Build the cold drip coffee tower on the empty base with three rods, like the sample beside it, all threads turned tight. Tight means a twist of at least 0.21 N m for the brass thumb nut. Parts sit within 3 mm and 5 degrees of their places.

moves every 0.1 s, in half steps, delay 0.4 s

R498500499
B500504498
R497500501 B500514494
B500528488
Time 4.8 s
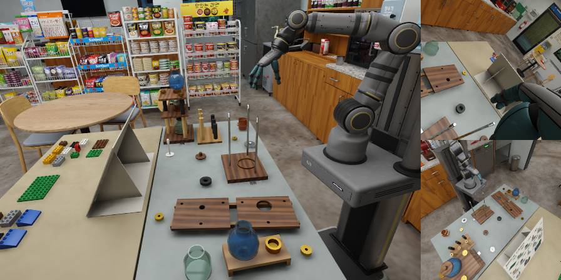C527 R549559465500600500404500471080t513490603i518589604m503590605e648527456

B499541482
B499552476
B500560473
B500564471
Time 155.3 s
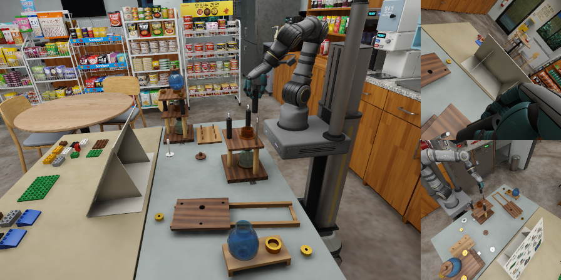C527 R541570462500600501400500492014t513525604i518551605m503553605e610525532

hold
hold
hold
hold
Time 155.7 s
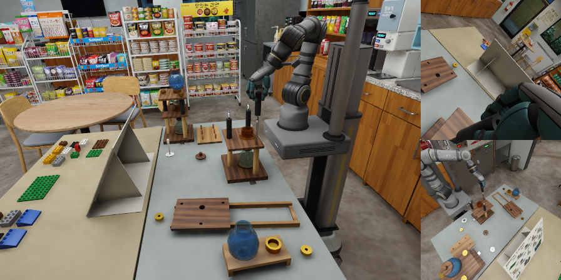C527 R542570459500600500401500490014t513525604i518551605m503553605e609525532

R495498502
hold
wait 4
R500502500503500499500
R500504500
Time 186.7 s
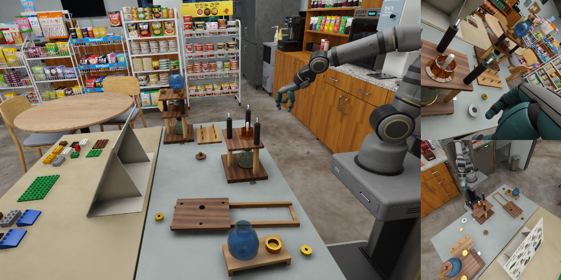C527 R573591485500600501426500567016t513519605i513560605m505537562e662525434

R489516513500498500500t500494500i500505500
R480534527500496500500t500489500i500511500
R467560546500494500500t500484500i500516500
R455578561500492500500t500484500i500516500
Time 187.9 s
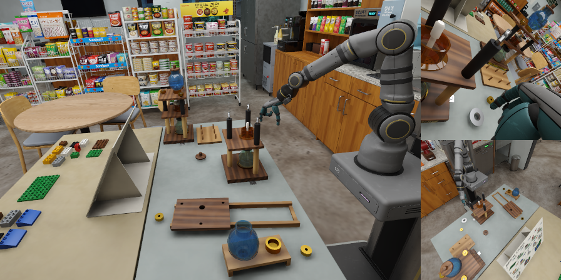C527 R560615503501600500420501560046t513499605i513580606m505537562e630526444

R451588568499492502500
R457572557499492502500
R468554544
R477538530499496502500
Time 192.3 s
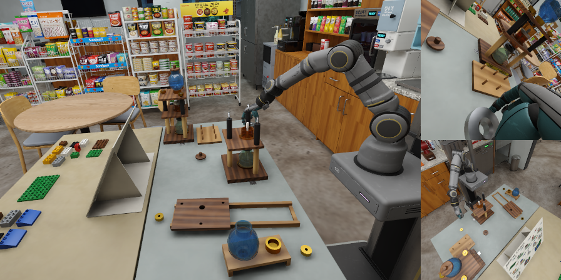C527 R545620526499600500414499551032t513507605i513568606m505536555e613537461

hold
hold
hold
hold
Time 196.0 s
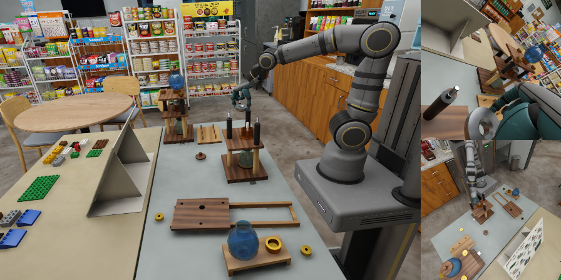C527 R531589483500600500424500565033t513507605i513568606m505537553e619524428

hold
hold
R498500499
hold
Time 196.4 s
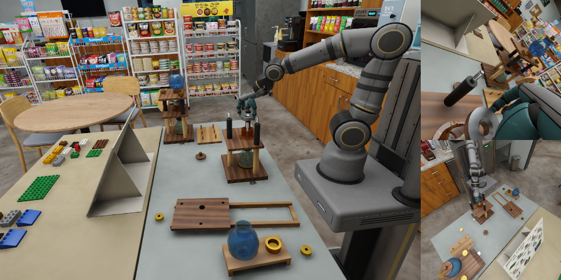C527 R535595478499600501425499567033t513507605i513568606m505537553e622525426

hold
R498502499
R498504499498500499500
R498508499
R498510499
R499512502
R499514502
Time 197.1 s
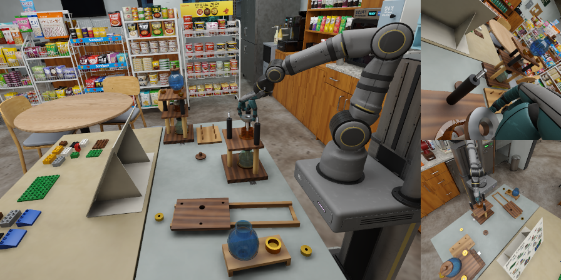C527 R535595477500600500425500567033t513507605i513568606m505537553e622525426

R499514502
R498514499
R498514499
R498514499
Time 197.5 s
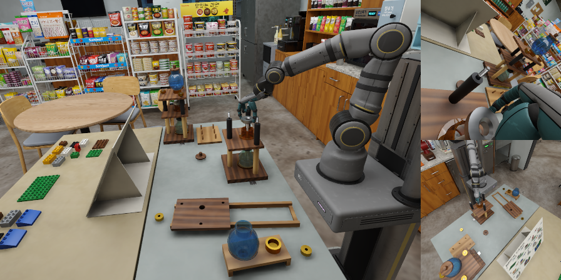C527 R535597477500600499425500567033t513507605i513568606m505537553e621525426

R497514501
R497514501
R499514502
R500514500
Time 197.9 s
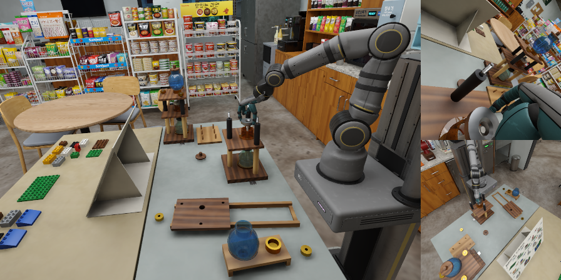C527 R535600477500600500425500567033t513507605i513568606m505537553e620524426

R500514500
R498514499
R498514499
R498514499
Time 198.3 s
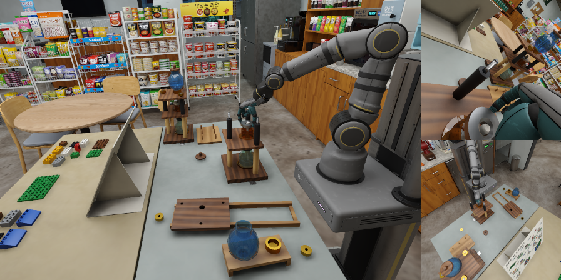C527 R535602477500600499425500567033t513507605i513568606m505537553e619524426

R498514499
R497512501
hold
hold
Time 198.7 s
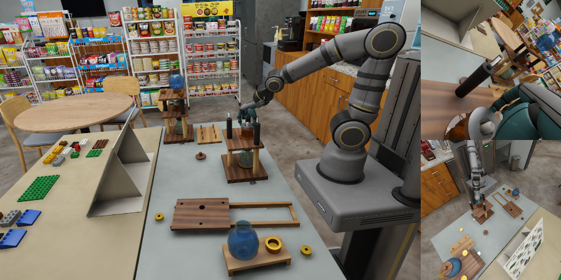C527 R535604477500600500425500567033t513507605i513568606m505537553e618524427

R500500500
hold
hold
hold
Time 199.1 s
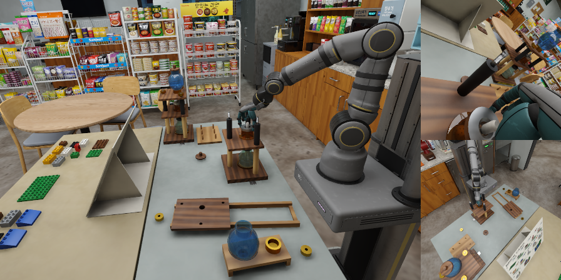C527 R535606477500600500425500567033t513507605i513568605m505537553e617524427

hold
Rt500508500i500493500
Rt500499500i500499500
Ri500501500
Rt500498500i500501500
Rt500498500i500502500
Rt500498500i500503500
Rt500492500i500510500m500499503
Rt500494500m500500505
Rt500497500m500500506
Rm500500505
R497490501m500500504
R497472501m500500503
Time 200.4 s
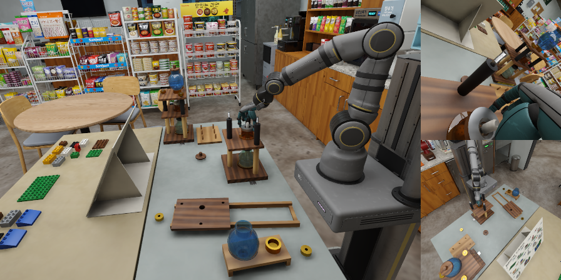C527 R535606477500600500425500567043t513500605i513576606m505537554e617524427

R497452501m500500502
R500438500
R500440500
R500448500
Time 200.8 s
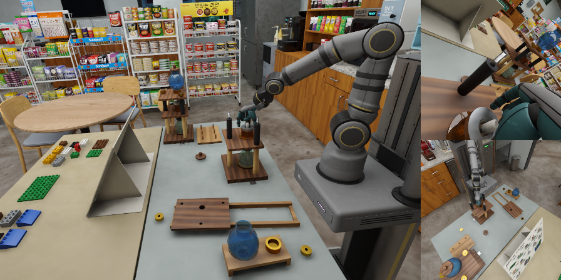C527 R535605477500600499425500567046t513499605i513580606m505537561e617524427

R498464499
hold
hold
R497498501
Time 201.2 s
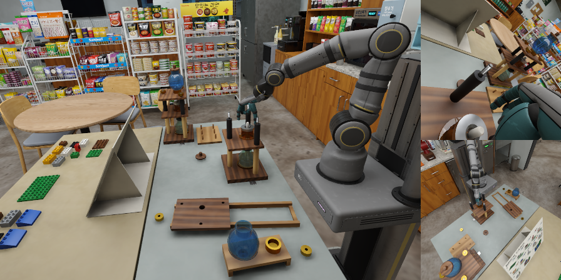C527 R535596477500600500425500567046t513499605i513580606m505537562e622525426

hold
hold
hold
B500499500
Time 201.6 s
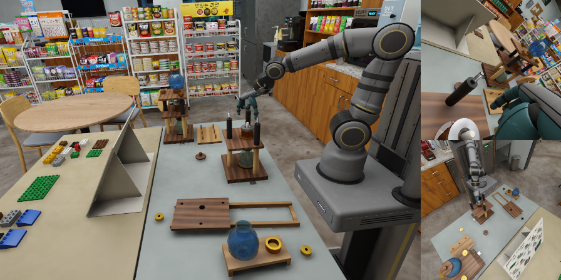C527 R535593477500600500425500567046t513499605i513580606m505537562e622525426

B500490500
B500477500
B501465500
B501464500
B501475500
hold
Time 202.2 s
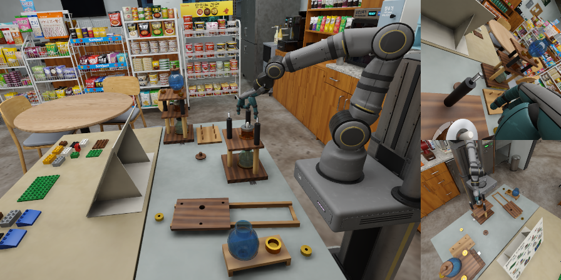C527 R534592480500600500425500567046t513499605i513580606m505537562e622525430

hold
hold
hold
hold
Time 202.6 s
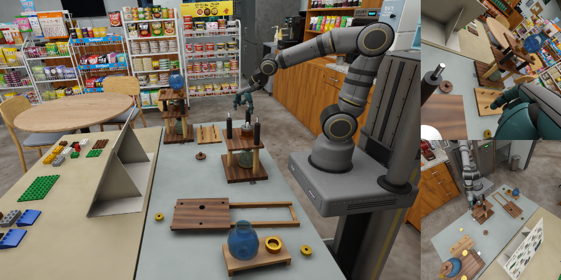C527 R533593493500600499425500567046t513499605i513580606m505537562e620525440

hold
hold
R493492491500492500500t500504500i500496500
R488482481499482502500t500509500i500491500
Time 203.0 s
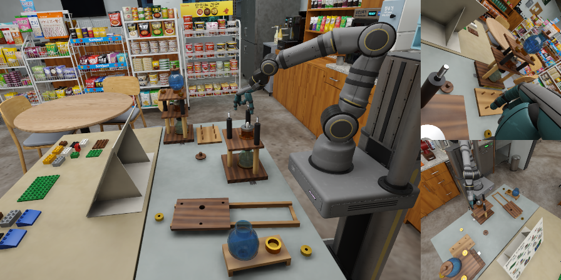C527 R533593491500600500425500567046t513499605i513580606m505537562e620525440

R480468467497470501500t500511500i500490500
R475458457497462501500t500501500i500499500
R469452451496456501500t500509500i500491500m500500499
R465452448495452502500t500501500i500497500m500500501
R466454446495450502500i500498499
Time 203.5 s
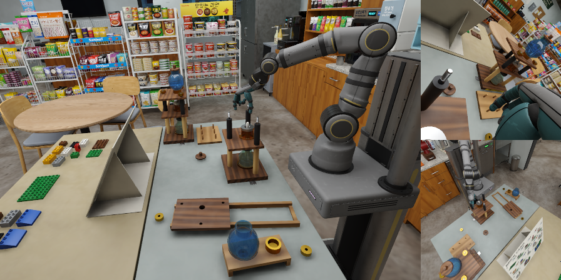C527 R531590489499600499420500561036t513506605i513572606m505537562e622525440

R466462446495452502500t500499499i500498499m500500501
R467474448496454501500t500510499i501489499m500500498
R469490451496456501500t500501500i500499500m500500499
R468508453496456501500i500503500
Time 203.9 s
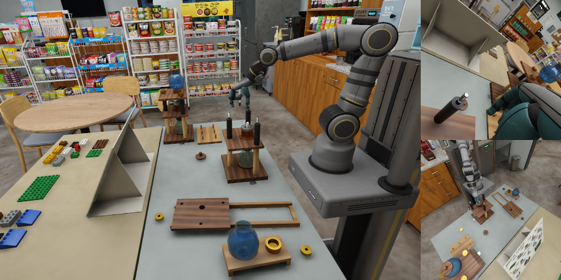C527 R526583480499600497408500538029t513510605i513568606m505537562e623526444

R469526451496454501500m500500501
R467542448496452501500t500498500i500503500
R466552446496452501500
R466558446496450501500
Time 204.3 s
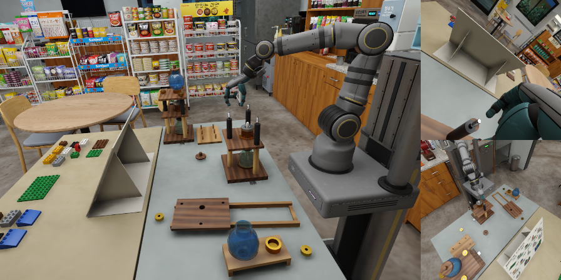C527 R521580472500600494401500513025t513513605i513565605m505537561e621525448

R466562446496450501500
R464564445496450499500
R465566443496450499500
R464566445496450499500
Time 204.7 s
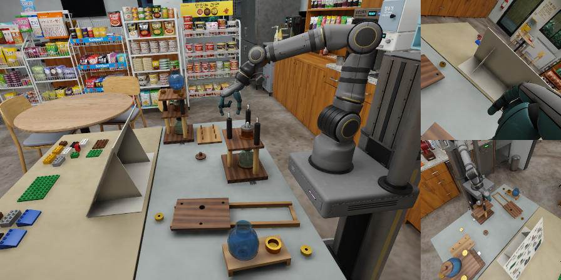C527 R516587463502600492401500486029t513511605i513568605m505537562e614524450

R464564445496450501500
R464564445494450500500
R465564443494450498500
R465566443494450498500
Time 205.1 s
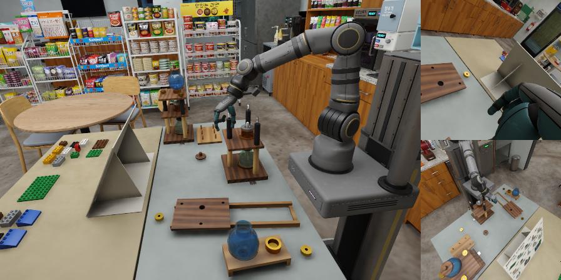C527 R511598454505599491409501459029t513511605i513568605m505537562e599524445

R465566443496450499500
R465566443496450499500
R465566443497450497500
R465566443497450497500
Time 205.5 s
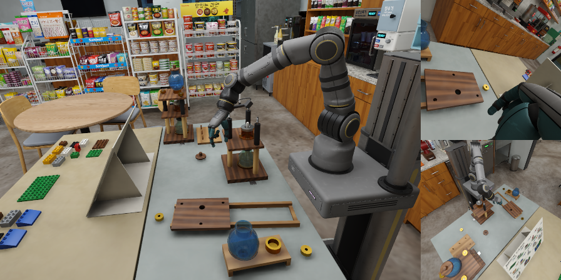C527 R505609445509599490424501435029t513511605i513568605m505537562e581529436

R467566444497450497500
R467566444497450497500e426572482
R467564444497450497500
R467564444498450495500
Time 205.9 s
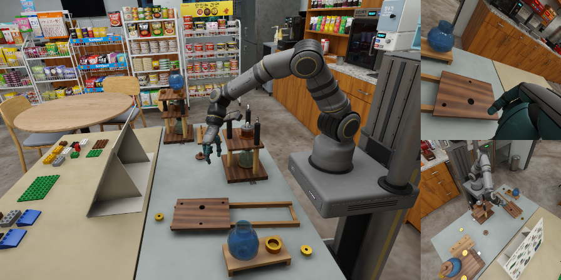C527 R500619435513599492446500416029t513511605i513568605m505537562e567537433

R467564444499452496500
R471558450499456496500
R475548457499462497500
R481536470498472499500
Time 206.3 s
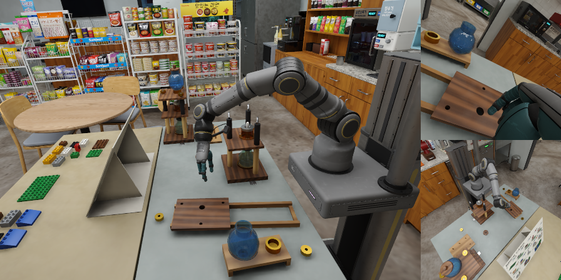C527 R494630426518598495472500404029t513511605i513568605m505537562e556549430

R486524478498480499500
R494514487
hold
hold
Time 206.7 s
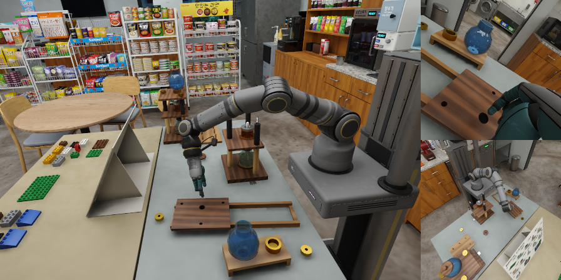C527 R490639419521598499494500400029t513511605i513568605m505537562e548561429

hold
hold
hold
hold
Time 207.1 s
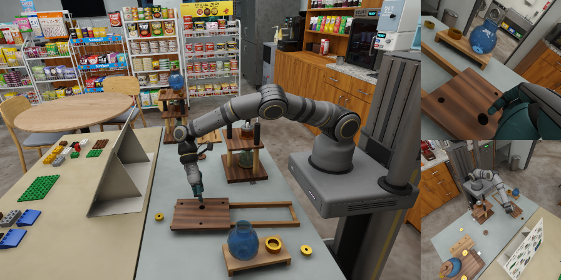C527 R489641417521598500499500400029t513511605i513568605m505537562e547564429

hold
hold
R500518500
R500536500
R500546500
R500544500502500501500
R500528500
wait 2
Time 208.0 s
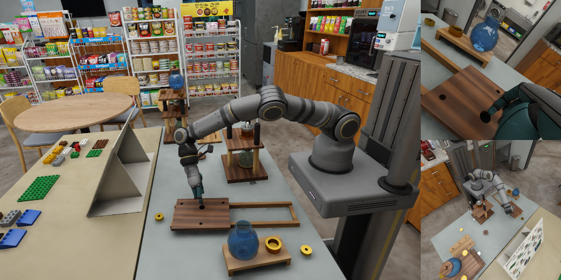C527 R489645417521598500499500400029t513511605i513568605m505537562e546566430

hold
hold
Rt500506500i500495500
hold
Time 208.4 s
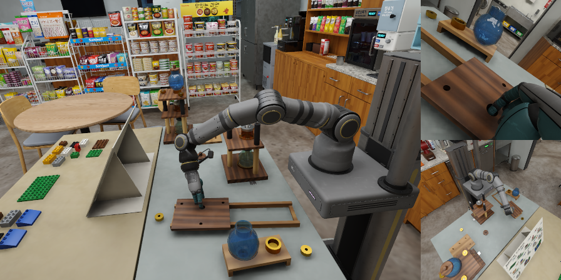C527 R489649417521598500499501400029t513511605i513568605m505537562e545568430

Ri500495500
Rt500505500i500495500
Rt500504500i500495500
Rt500501500i500499500
Rt501509498i501491498m500500499
Rt501519495i502482495m500500497
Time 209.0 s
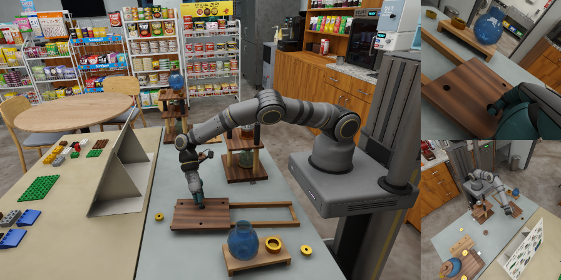C527 R489649417521598500499501400021t513516605i513563605m505537562e545568430

Rt502525493i503477493
Rm500500497
R502488501t502524492i503476492m500500497
R501466503
R507440509500506500500m500500497
R516420521498514499500e529438495
R530404536498524499500
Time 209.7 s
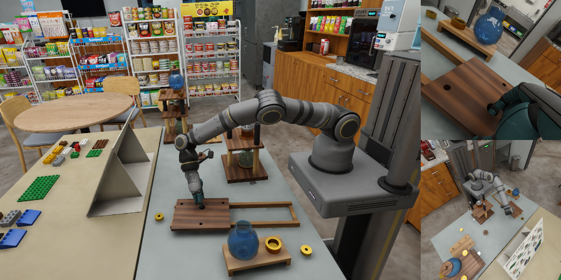C527 R489649417521598500499501400018t513518605i513561605m505537559e545568430

R543396551497532501500t502524493m500500498
R553388561497540501500
R557386567498544499500
R559384567498546499500m500501498
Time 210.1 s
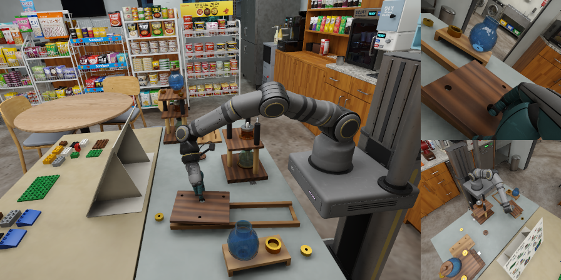C527 R491638419521598499493500400017t513519604i512561605m505537556e549559429

R560384570498546499500
R560384570498546499500e600422524
R560386570498546499500
R558386569498546499500
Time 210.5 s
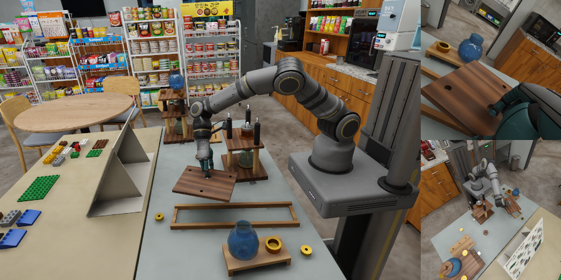C527 R500619429519598494470500405018t513518604i512561605m505537554e562542432

R558386569498546499500
R558390569498544499500
R557398567498544499500
R553416561497540501500
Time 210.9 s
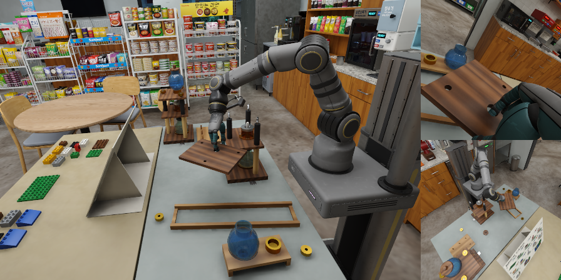C527 R509601440516598488446499416018t513519604i512561605m505538553e579529436

R547438555497536501500t500524493
R543462553497534501500
R548478557500538500500
R554488564500542500500
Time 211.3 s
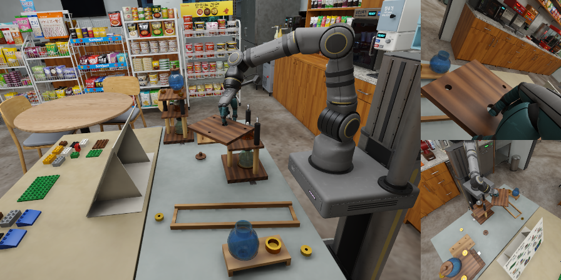C527 R519584451512598484427498432018t513519604i512561605m505538553e599524445

R559494567500546500500
R560498570499548502500
R560504570499548502500
R555508566499544502500
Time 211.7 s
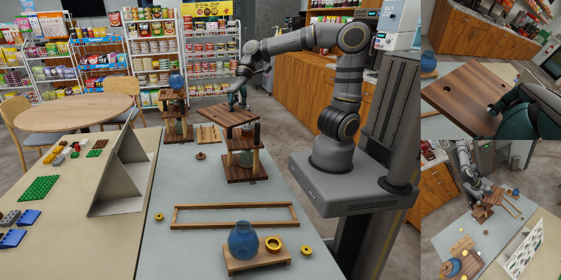C527 R527579460508598481414497449018t511518604i512561605m505538553e613525451

R550516558500538500500
R537518545500530500500
R529518533500524500500t503524493
R518514521500516500500
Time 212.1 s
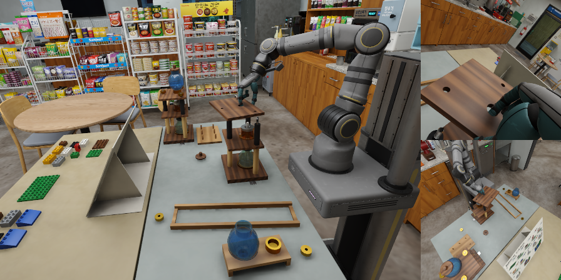C527 R535579470502598479404496471018t511518604i512561605m505538553e624527452

hold
hold
hold
hold
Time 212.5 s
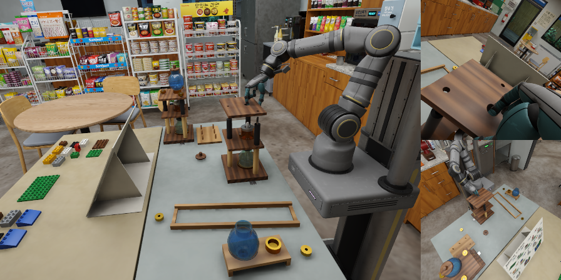C527 R542582478498598479401496489018t511518604i512561605m505538553e632529449

hold
hold
R496500501
hold
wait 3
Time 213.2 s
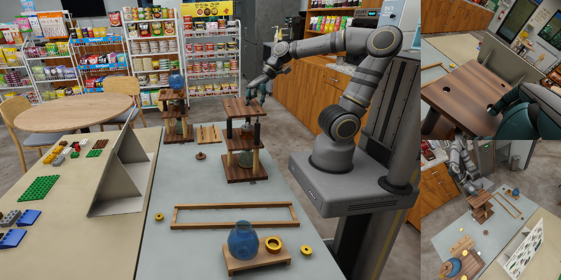C527 R543583478498598479401496490018t511518604i512561605m505538553e632529449

hold
R498500499496502499500
R498502499494502498500
R498506499
R500510500
R500512500
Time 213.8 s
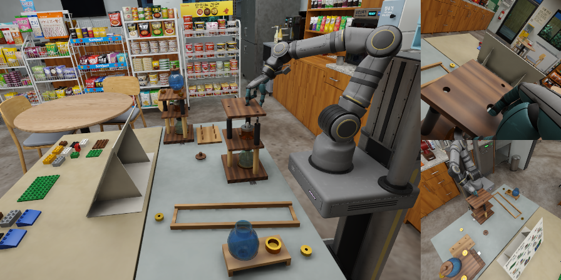C527 R542583478498598479401496490018t511518604i512561605m505538553e632529449

R499512502t504524493
R497510501
R497510501
R498510499
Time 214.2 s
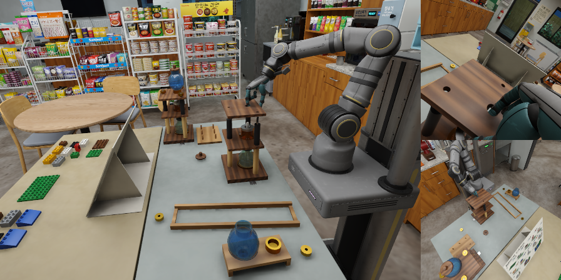C527 R542584478499597476400497491018t511518604i512561605m505538553e631529449

R498510499
hold
R498498499
hold
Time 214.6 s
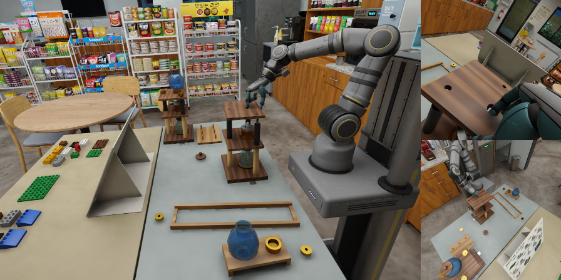C527 R542586478499597476400497491018t513518604i512561605m505538553e631529450

hold
hold
Rt500524493
hold
